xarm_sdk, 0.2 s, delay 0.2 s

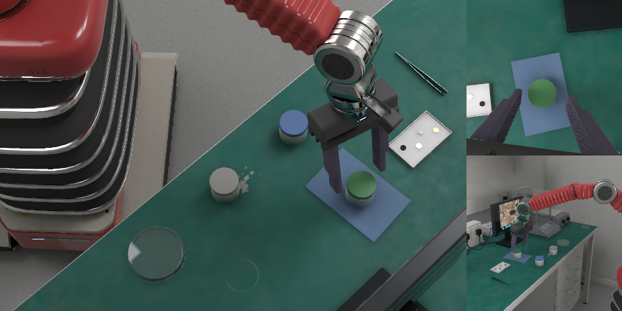R 409 692 71, 24 14 -96, 50 -86 0, 70. Camera 925 575 1209, -43 -7 -90, -6 100 -5
arm.set_servo_cartesian([408.5, 691.6, 70.7, 179.8, -15.9, 30.3])
arm.set_gripper_position(467)

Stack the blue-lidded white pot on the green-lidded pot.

arm.set_servo_cartesian([345.0, 633.5, 98.3, 179.8, -15.8, 30.3])
arm.set_gripper_position(515)
